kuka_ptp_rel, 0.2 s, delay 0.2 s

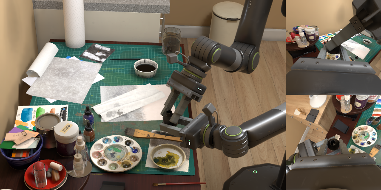R joints 27 -9 98 -11 -84 -156, 639 -141 273, 64 1 -77, -25 -94 -21, 38. L joints 47 -10 36 77 -63 85, 640 -140 247, 13 -96 -23, -99 -13 -1, 39. Torso joints 845. Camera 1443 524 1118, -58 -56 -60, -71 70 4

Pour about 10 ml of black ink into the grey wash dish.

R: GRIP(28.3)
L: PTP_REL {A1 0.03, A2 0.03, A3 -0.01, A4 -0.01, A5 -0.05, A6 0.02}
L: GRIP(65.4)
